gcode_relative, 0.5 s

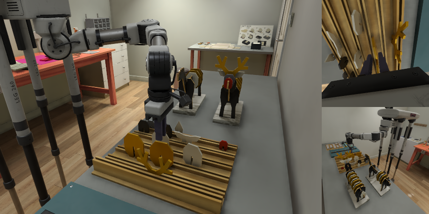R 719 -108 136, 0 0 -100, 2 -100 0, 18. Base. Camera 955 -640 493, -37 83 -41, 92 40 -2

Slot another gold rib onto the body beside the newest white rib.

G91 G1 X0.5 Y0.9 Z-15.8 A0.0 B0.0 C0.5 S18.4
